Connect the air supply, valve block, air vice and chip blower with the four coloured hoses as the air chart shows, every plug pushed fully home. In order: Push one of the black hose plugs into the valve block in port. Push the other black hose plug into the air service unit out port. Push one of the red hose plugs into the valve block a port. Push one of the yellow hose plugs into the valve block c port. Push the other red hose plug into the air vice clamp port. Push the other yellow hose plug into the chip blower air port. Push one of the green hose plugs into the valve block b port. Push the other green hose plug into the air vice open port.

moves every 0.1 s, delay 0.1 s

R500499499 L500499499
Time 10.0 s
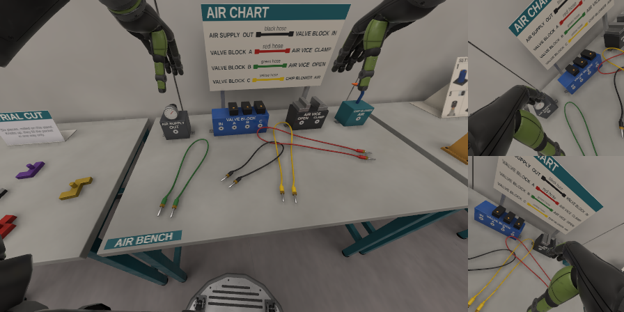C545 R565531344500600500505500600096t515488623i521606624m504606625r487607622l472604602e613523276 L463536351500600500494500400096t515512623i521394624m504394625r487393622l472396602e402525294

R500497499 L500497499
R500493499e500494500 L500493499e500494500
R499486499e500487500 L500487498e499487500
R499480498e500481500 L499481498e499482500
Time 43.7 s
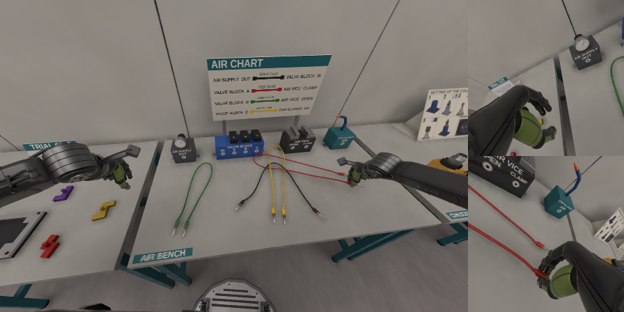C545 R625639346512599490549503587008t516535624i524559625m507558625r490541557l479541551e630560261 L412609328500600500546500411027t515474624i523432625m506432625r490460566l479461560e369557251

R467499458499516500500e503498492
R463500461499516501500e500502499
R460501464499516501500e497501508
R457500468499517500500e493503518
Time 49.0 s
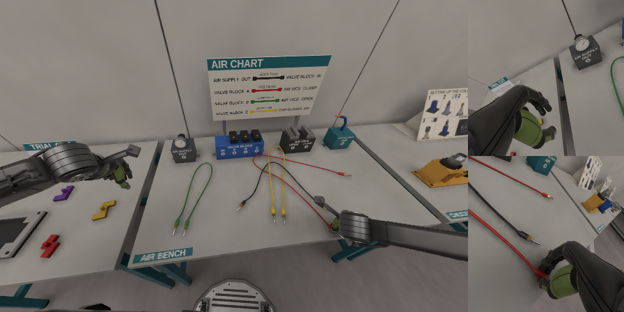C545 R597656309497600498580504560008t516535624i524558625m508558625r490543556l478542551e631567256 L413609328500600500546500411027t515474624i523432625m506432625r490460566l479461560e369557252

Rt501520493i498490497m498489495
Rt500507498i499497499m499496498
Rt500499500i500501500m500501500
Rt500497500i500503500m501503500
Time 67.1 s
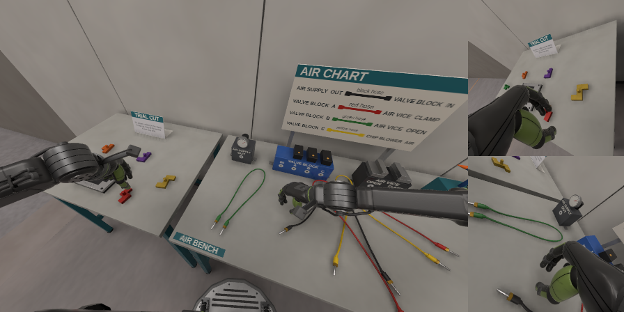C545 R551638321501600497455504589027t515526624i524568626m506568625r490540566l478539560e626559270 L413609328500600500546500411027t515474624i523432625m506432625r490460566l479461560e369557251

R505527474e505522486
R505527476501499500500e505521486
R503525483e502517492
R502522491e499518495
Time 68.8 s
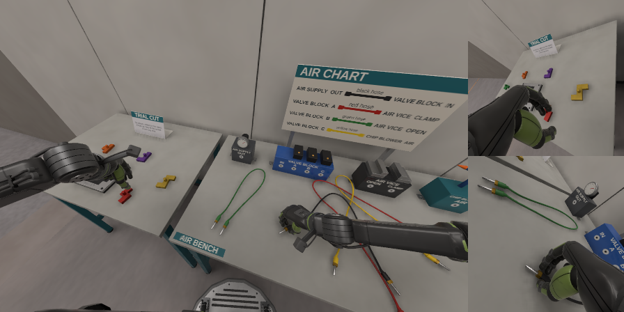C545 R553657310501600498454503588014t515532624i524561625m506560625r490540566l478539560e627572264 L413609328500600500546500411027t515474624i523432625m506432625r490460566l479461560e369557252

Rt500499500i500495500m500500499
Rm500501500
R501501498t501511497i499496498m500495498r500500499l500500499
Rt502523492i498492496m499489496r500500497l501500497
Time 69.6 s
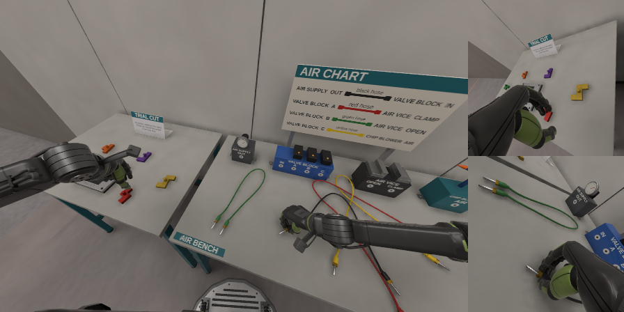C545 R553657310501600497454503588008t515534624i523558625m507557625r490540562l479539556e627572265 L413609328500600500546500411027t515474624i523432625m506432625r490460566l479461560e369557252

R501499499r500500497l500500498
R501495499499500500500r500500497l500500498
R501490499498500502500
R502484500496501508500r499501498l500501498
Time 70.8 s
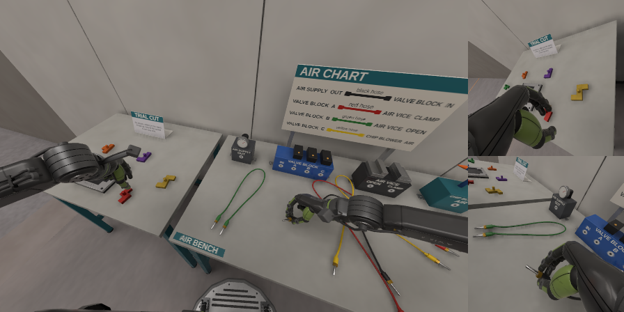C545 R553636312463592486475504597008t515534624i524557625m506557625r490542556l478542551e633562251 L413609328500600500546500411027t515474624i523432625m506432625r490460566l479461560e369557251

R500476504496516508500
R500476504496516508500
R500477503497517508500
R499479503497517509500
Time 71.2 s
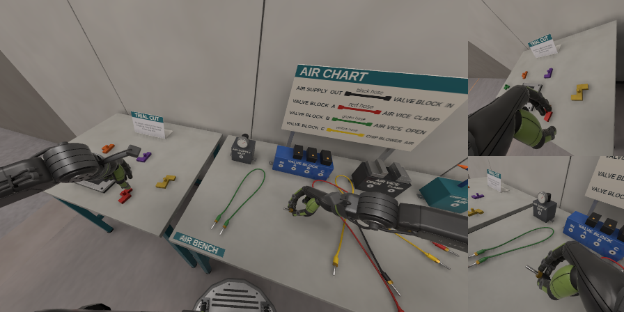C545 R552626314448585493499508600008t515534624i524557625m506557625r490542556l478542551e634561246 L413609328500600500546500411027t515474624i523432625m506432625r490460566l479461560e369557252

R499480503497516509500
R498482503496516509500
R497483504496516508500
R494482506496516505500
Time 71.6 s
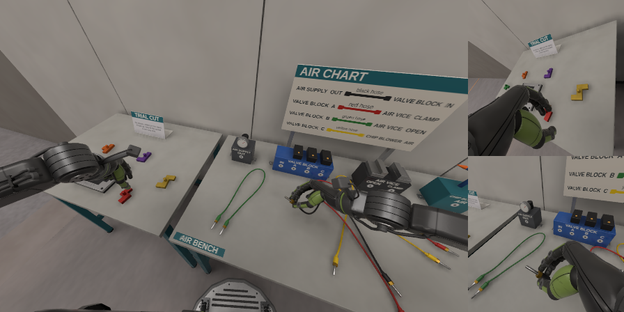C545 R551617316437577503522515596008t515534624i524557625m506557625r490542556l478542551e635560244 L413609328500600500546500411027t515474624i523432625m506432625r490460566l479461560e369557252

R491481509496517502500
R486485512495517499500e490496540
R482490514494517497500
R484494518493517495500
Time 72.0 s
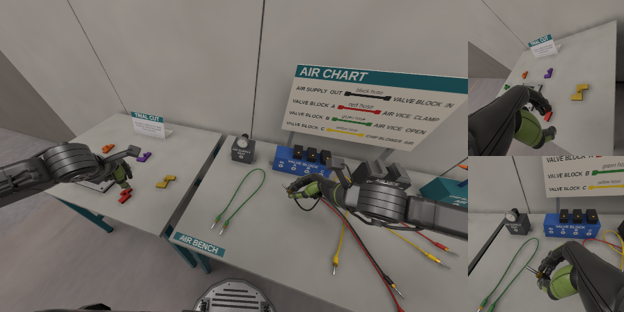C545 R546610321438577514546521586008t515534624i524557625m506557625r490542556l478542551e631559260 L412609328500600500546500411027t515474624i523432625m506432625r490460566l479461560e369557252

R488498519494517495500
R494500518497517500500
R500500517501518504500
R507500517503518505500
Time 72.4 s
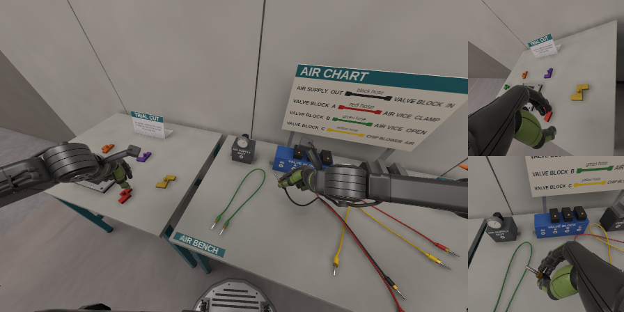C545 R542610330445580525567525569008t515534624i524557625m506557625r490542556l478542551e623559275 L413609328500600500546500411027t515474624i523432625m506432625r490460566l479461560e369557251

R510502517503517505500
R510507517503518506500
R509513515502517506500e492507509
R507515512496515504500e492504511
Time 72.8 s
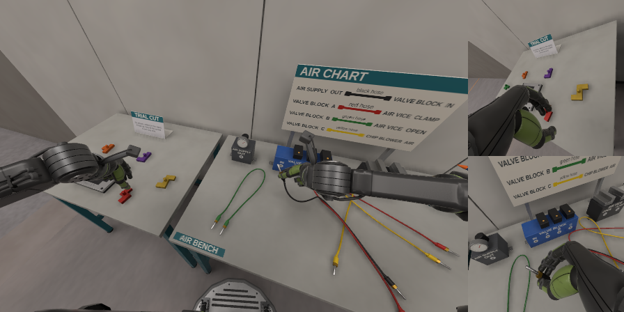C545 R546612339447573543581529550008t515534624i524557625m506557625r490542556l478542551e620563279 L413609328500600500546500411027t515474624i523432625m506432625r490460566l479461560e369557251

R505515510490513502500
R504517507487512501500
R503518506486511502500
R503520505485511502500
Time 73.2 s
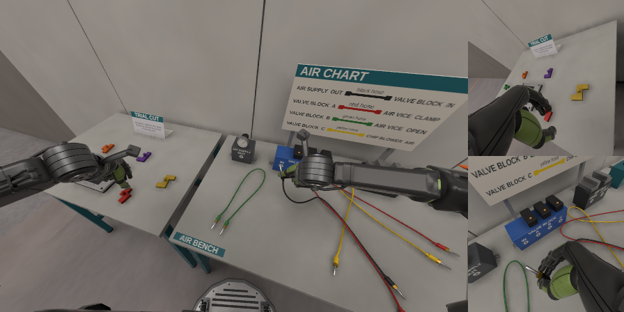C545 R548620343453578541588538528008t515534624i524557625m506557625r490542556l478542551e615564285 L413609328500600500546500411027t515474624i523432625m506432625r490460566l479461560e369557251

R503522504485511501500
R503524504485511501500
R503525504485511502500
R503526504485511502500
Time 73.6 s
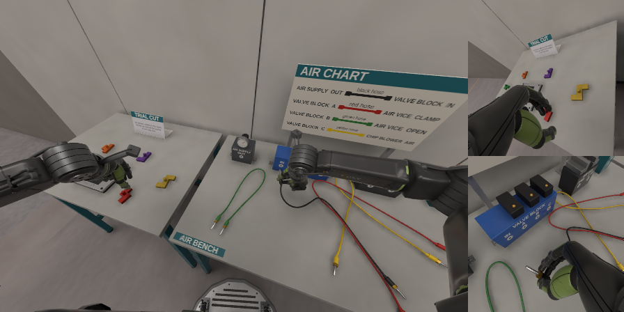C545 R549631345457585530590544503008t515534624i524557625m506557625r490542556l478542551e609568290 L413609328500600500546500411027t515474624i523432625m506432625r490460566l479461560e369557251

R503526504485511502500
R503526504485511502500
R503524504486510501500t505527488i497488495m499486493r500501500
R502514502492506501500
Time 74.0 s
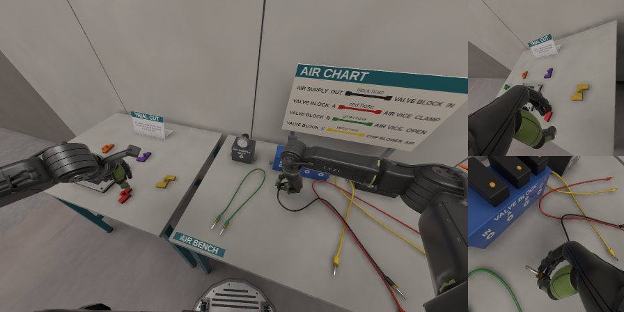C545 R550643347458589516587544477008t515534624i524557625m506557625r490542556l478542551e601573295 L413609328500600500546500411027t515474624i523432625m506432625r490460566l479461560e369557251

R501504500497502500500
hold
hold
hold
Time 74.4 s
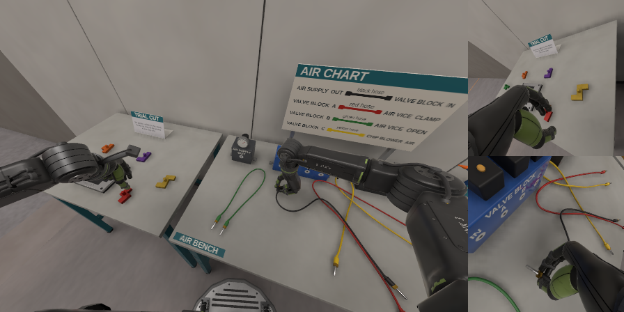C545 R551646347459590513586543472008t515534624i523557625m506557625r490543556l478542551e600574296 L413609328500600500546500411027t515474624i523432625m506432625r490460566l479461560e369557251

R507500518
R512502536501500501500
R514503542
R513503539t503526489
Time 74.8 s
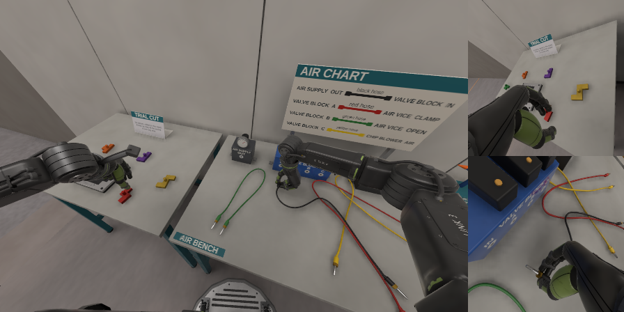C545 R554646357458590513586544472008t516534624i523557625m506557625r490543556l478542551e594574299 L413609328500600500546500411027t515474624i523432625m506432625r490460566l479461560e369557251

R510500529501500500500
R508498519
R506498512
R503499507
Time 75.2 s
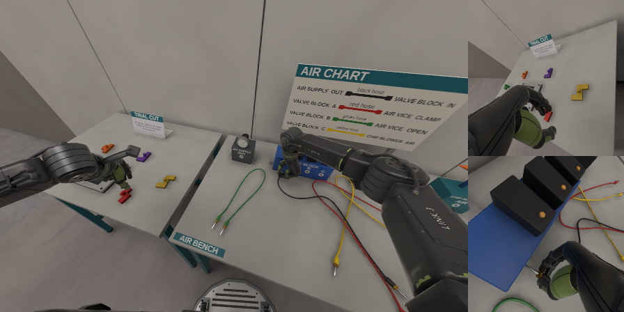C545 R558647369458590513585544473008t515534624i523557625m506557625r490543556l478542551e587574302 L413609328500600500546500411027t515474624i523432625m506432625r490460566l479461560e369557251

R503499505
R502499505501500500500
hold
R502499500
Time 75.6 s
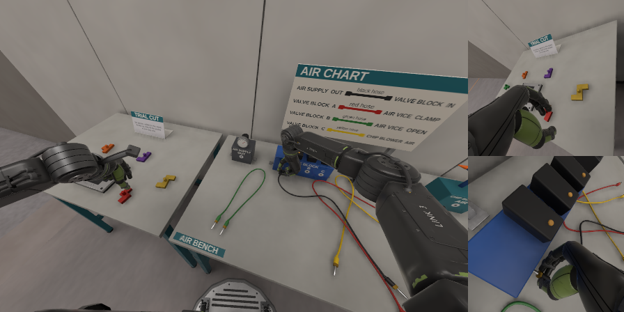C545 R558647372458590514585544473008t515534624i523557625m506557625r490543556l478542551e586575303 L413609328500600500546500411027t515474624i523432625m506432625r490460566l479461560e369557251

hold
hold
R502499502
R503499505
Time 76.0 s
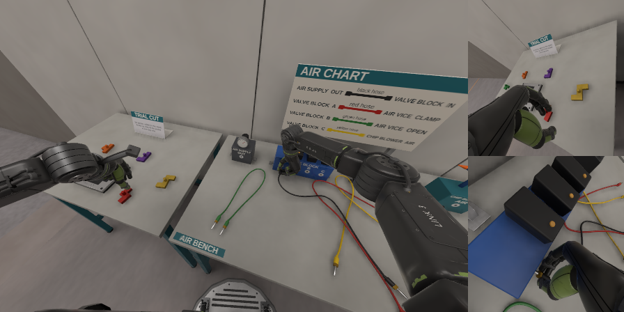C545 R559647372458590514585544473008t515534624i523557625m506557625r490543556l478542551e585575304 L413609328500600500546500411027t515474624i523432625m506432625r490460566l479461560e369557251

R503499506
R503498507
R503498508
R502499507
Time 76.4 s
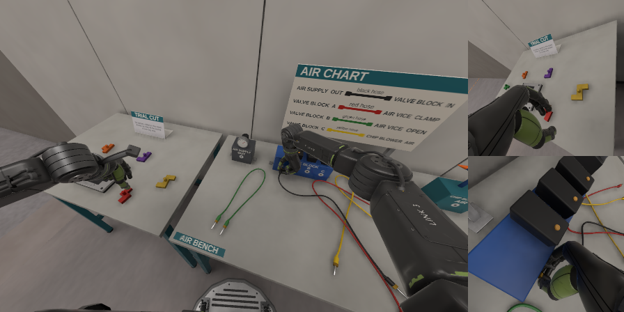C545 R560647375458590513585544473008t514534624i523557625m506557625r490543556l478542551e582575305 L413609328500600500546500411027t515474624i523432625m506432625r490460566l479461560e369557251

R502499504
hold
R502498503
hold
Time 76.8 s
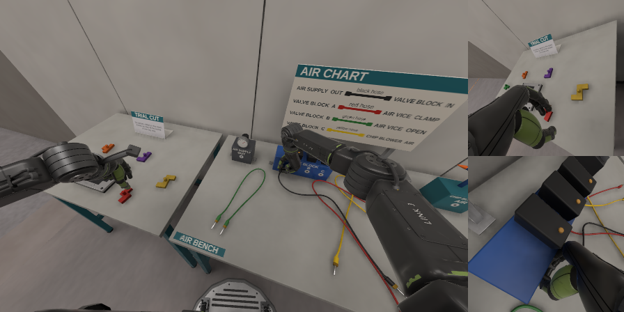C545 R560647376458590513585544473008t514534624i523557625m506557625r490543556l478542551e581575306 L413609328500600500546500411027t515474624i523432625m506432625r490460566l479461560e369557252

Rt505525490i499489496
R501498501t502512496i500494498m500493497
R500498499t500499500i500501500m500501500
R500498499t500498500i499502500m500502500
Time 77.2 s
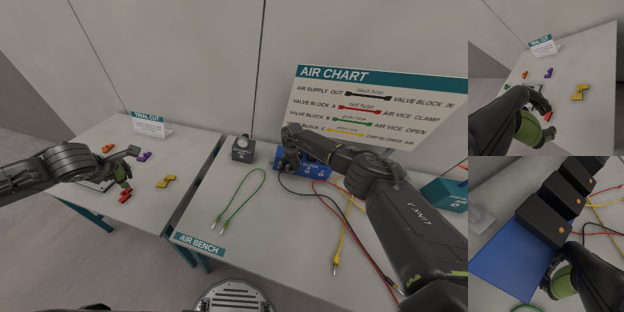C545 R560647376458590513586544473009t514534624i523558625m506558625r490543556l478542551e581575305 L413609328500600500546500411027t515474624i523432625m506432625r490460566l479461560e369557252

Rt500496500i499504500m500504500
R500499499502500499500t500495500i500506500m500507500r500499502l500499501
R500499497506500498500t501496500i501506500m500507500r500497504l501497503
R500499495509502497500i501504500m500504500r500498506l500498505
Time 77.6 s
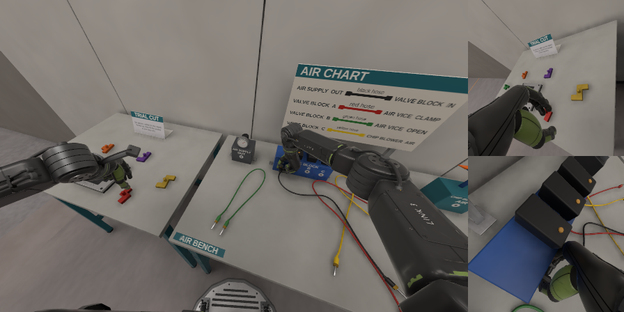C545 R559647375459590516586544474019t514529624i523563625m506563625r490542557l478541552e584575304 L413609328500600500546500411027t515474624i523432625m506432625r490460566l479461560e369557250

R499499492511504495500t501500500i501501500r500499504l500499503
R498499491512506493500m500499500r500500502l500500502
R497500492513507493500r500500502l501500502
R497500492513506494500
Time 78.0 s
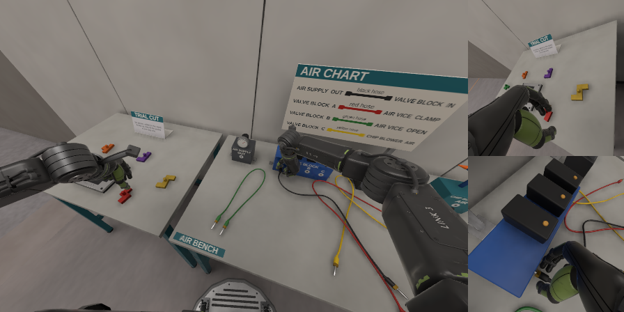C545 R559647374469589534588540475023t515528624i524565625m506566625r490541562l478539556e590574301 L413609328500600500546500411027t515474624i523432625m506432625r490460566l479461560e369557251

R498501492513506494500r500500502
R498501492513507493500r500500502l500500502
R497501492513507493500r500500502
R497501492513506493500l500500502
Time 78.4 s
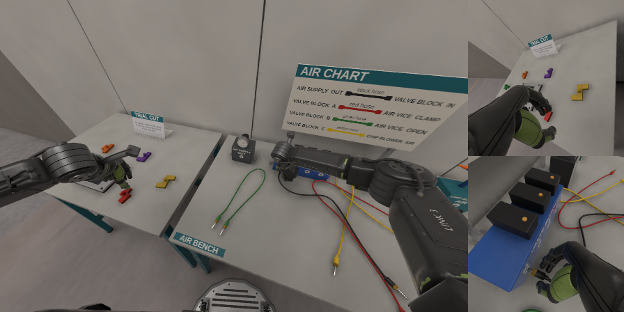C545 R558648371482582554590536474022t515528624i524565625m506565625r490541564l479539558e592576300 L413609328500600500546500411027t515474624i523432625m506432625r490460566l479461560e369557251

R497501492513506493500r500500501
R497501492512507494500
R497501492512507494500
R498500495510505495500
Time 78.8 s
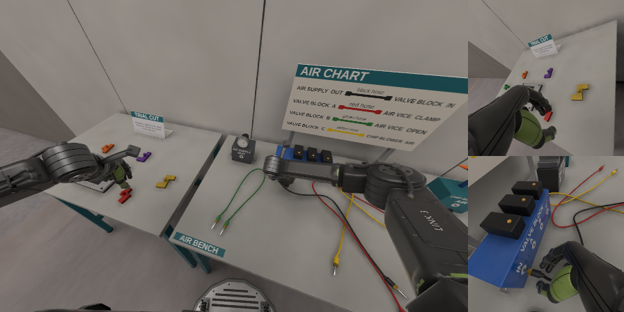C545 R557648369496571570590532472022t515528624i524565625m506565625r490541566l479539559e589579301 L413609328500600500546500411027t515474624i523432625m506432625r490460566l479461560e369557251

hold
hold
hold
R502500499t500504500i500495500m500495500
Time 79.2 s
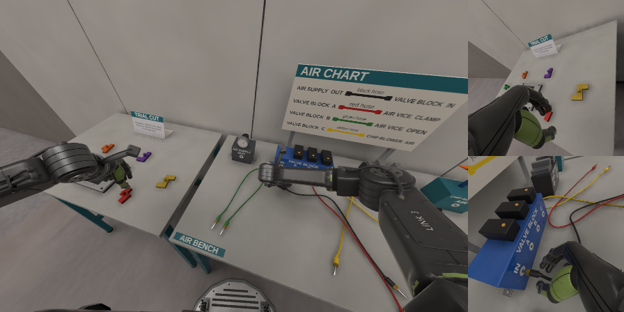C545 R557648368501567574591531471022t515528624i524565625m506565625r490541566l479539559e588580301 L413609328500600500546500411027t515474624i523432625m506432625r490460566l479461560e369557251

R503500499
Ri500495500m500495500
Rt500503500i500495500m500495500
Rt500503500i500495500m500495500
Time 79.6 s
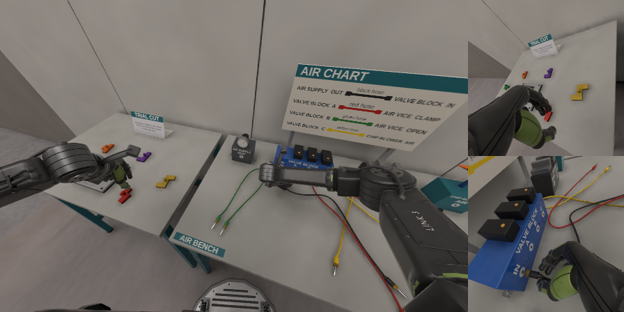C545 R557648368501567574591531471012t515532624i524559625m506559625r490541566l479539559e588580301 L413609328500600500546500411027t515474624i523432625m506432625r490460566l479461560e369557251

Rt500503500i500495500m500495500
Rt500504500i500495500m500495500
Rt500504500i500498500m500495500
R501499501t500505500i500500499m500495500
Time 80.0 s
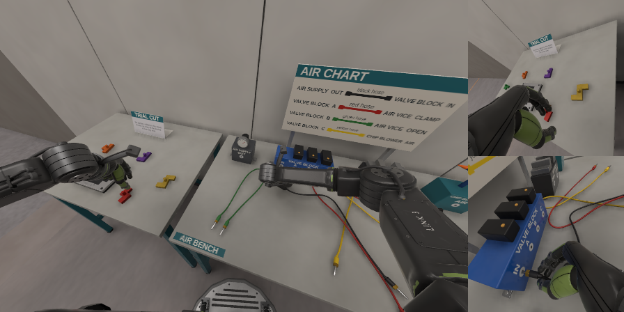C545 R557648368501567574591531471005t515534625i524555626m506553626r490541566l479539559e588580301 L413609328500600500546500411027t515474624i523432625m506432625r490460566l479461560e369557251

R502499503t500506500m500494500
R503498506t501507500m500495500
R504498509t502510497i499494499m500496498l500500499
R505498512t502512496i499493499m499495497r500500499
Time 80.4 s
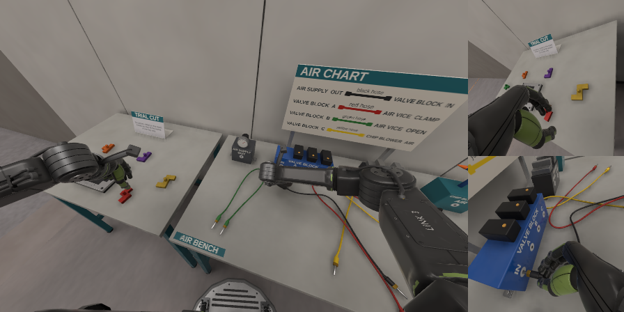C545 R557648370500567574591531471004t514534626i524556625m507550626r490541566l479539559e588580302 L413609328500600500546500411027t515474624i523432625m506432625r490460566l479461560e369557252

R507498515t502513496i499493499m499494497r500500498l500500498
R507498517t502514496i498493498
R507498519t503515496i498493498m500494497r500500498
R505499514t503516495m500493497l500500499
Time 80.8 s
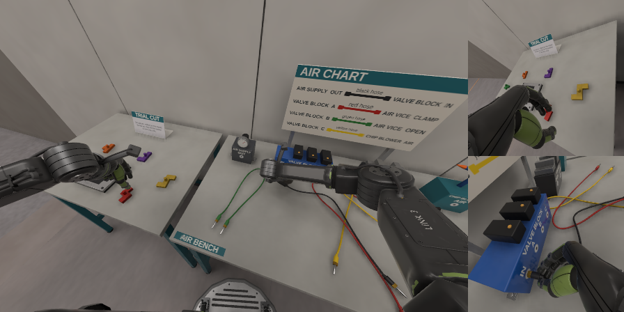C545 R559648373500568574591531471002t513534625i524554626m506550625r490541564l478539558e587580303 L413609328500600500546500411027t515474624i523432625m506432625r490460566l479461560e369557252

R505498513t503517495i498492497r500500498
R505498514t503519494m499493497l501501499
Rt503520494i498492497m499492497
Rt504521493i498491497m499492496l501500499
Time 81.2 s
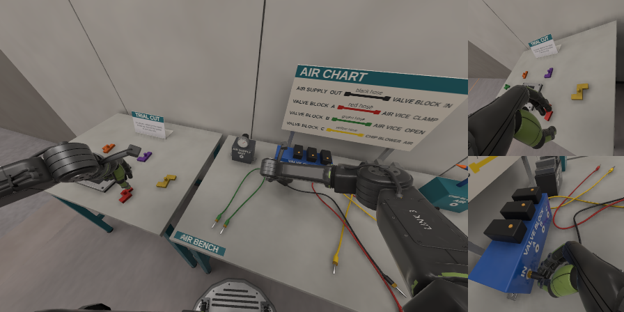C544 R559648374500568573591531471002t513534625i524553626m506549625r490541562l479540557e587580303 L413608329500600500546500411027t515474624i523432625m506432625r490460566l479461560e370557253

Rt504522493m499491496l500500499
Rt504522492 L505500504500501500500
R503499510t504515495i498497498m500498498r499500501l500500501 L523501507499506500500
R502499506t503502498i501508500m501509500r500500502l500500502 L542501510499512500500
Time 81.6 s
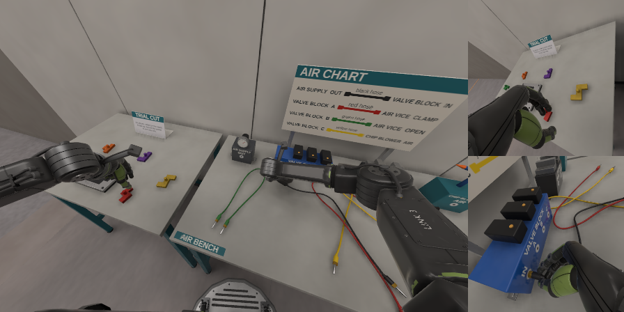C544 R559648374500568574591531471002t512535625i524553626m504549625r490540562l479540556e587580303 L417609330501600500542500409027t515474624i523432625m506432625r490460566l479461560e370557256

R502500502t503492499i500513500m501517500r500500502 L552501512499515500500
R501499499t503489500i501514500m501518501r500500502l500500502 L552502510499515500500
R499498494t503489501i499510500m501513501r500500502 L551504507500515500500e517499540
R498494491t501494500i499504499m501505500r500500502l500499502 L549505505500514500500e519500538
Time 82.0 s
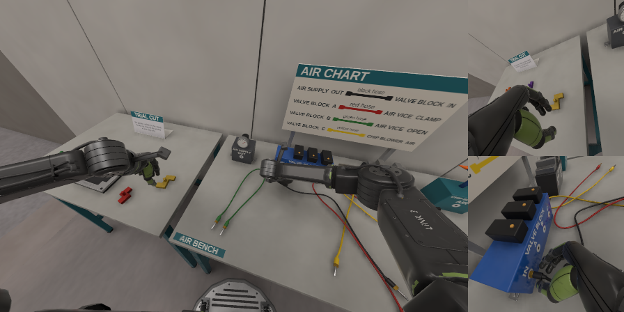C545 R558648372501567574590531471027t515526624i525568626m506568625r490540564l478540559e587579301 L439610332500600498521498402027t515474624i523432625m506432625r490460566l479461560e376557271

R497483486t500499500 L550508504500514499500e523501539
R496473483i500499500m500499500 L549512505500514499500
R500471482498497499500 L548514506500515500500
R505474482496494499500e519480495 L548516506500515500500
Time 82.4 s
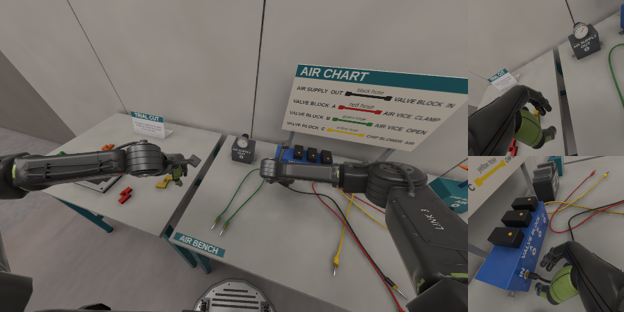C545 R557638366500568574591530473029t515525624i524568625m506568625r490540566l478539560e592575300 L460616336500600498499498400027t515474624i523432625m506432625r490460566l479461560e387559288

R511479483494489498500 L548518505499514500500
R515482484492485497500 L548519505500514500500
R517484485491484497500 L547520505500515499500e531511524
R517485485491484497500 L546520505500515499500e533510522
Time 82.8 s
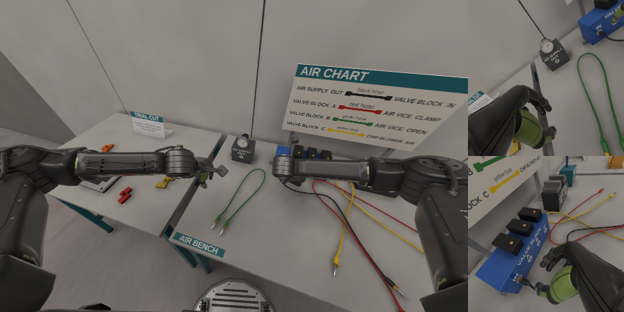C545 R562630358488575565596525489028t515525624i524568626m506568625r490540566l478539560e603565295 L481625338499600497476496403027t515474624i523432625m506432625r490460566l479461560e400564301

R517485485491484497500 L546520505500514500500e534513520
R516485485491484497500 L545520505500514500500e537513518
R517485485491484497500 L545521506500515500500e535513515
R517487484491485496500 L541520506500514499500e534512512
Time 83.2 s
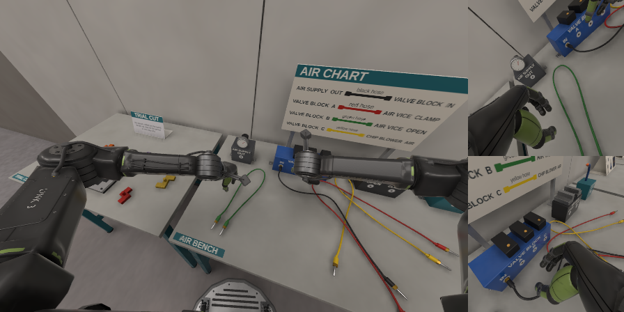C545 R569625351478584549598520510028t515525624i524568626m506568625r490540566l478539560e614558285 L502634341497600496455495411027t515474624i523432625m506432625r490460566l479461560e417569309

R516486484492485495500 L524511503500508499500
R516486484493484494500 L506502501
R516487484493484493500 L498499500
R515488484493484493500
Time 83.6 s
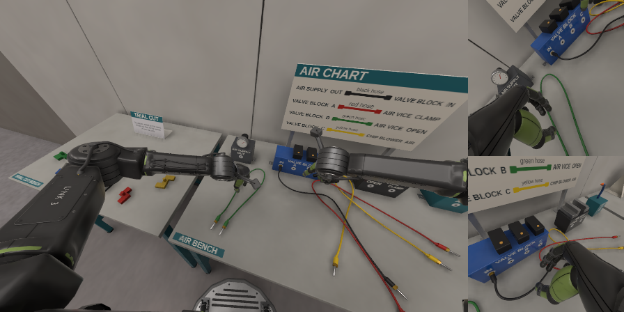C545 R577619344476591533594513531028t515525624i524568626m506568625r490540566l478539560e622553275 L508637342498600496449495414027t515474624i523432625m506432625r490460566l479461560e422571311

R515488484493484493500
R516489484493484493500
R516490484494484493500
R516490483494484492500
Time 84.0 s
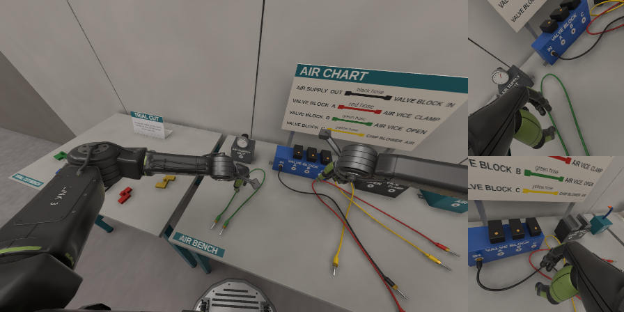C545 R584615337480596518585508552028t515525624i524568626m506568625r490540566l478539560e628551264 L508637342498600496449496414027t515474624i523432625m506432625r490460566l479461560e421571311

R516491482495484492500
R516491483496484491500
R516492483496484491500
R515492482496484491500
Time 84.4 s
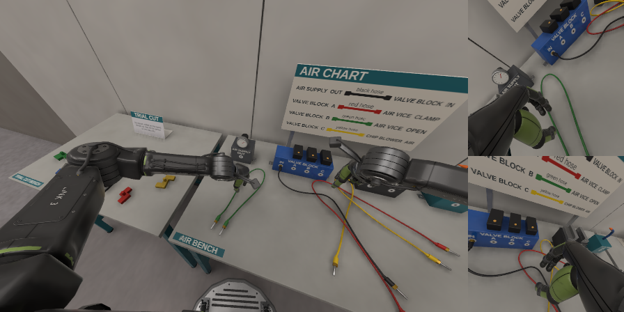C545 R592612329490599507570502571028t515525624i524568626m506568625r490540566l478539560e632552252 L508637343498600496449496414027t515474624i523432625m506432625r490460566l479461560e421571311

R516492482497484491500
R514493483497485492500
R508496489498491495500
hold
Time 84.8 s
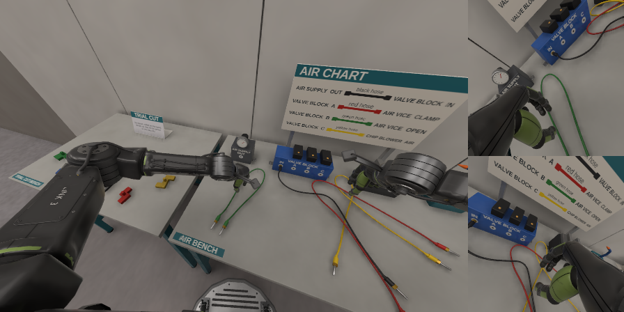C545 R599610322500600502554498584028t515525624i524568626m506568625r490540566l478539560e634555242 L508637343498600496449496414027t515474624i523432625m506432625r490460566l479461560e421571311

hold
R499499500
hold
hold
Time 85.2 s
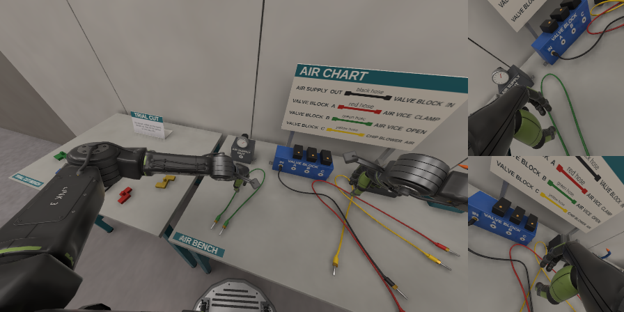C545 R599610322500600502554498584028t515525624i524568626m506568625r490540566l478539560e635555241 L508637343498600496449496414027t515474624i523432625m506432625r490460566l479461560e421571311

R498498498 L498499498
L497499498
R498498499
hold
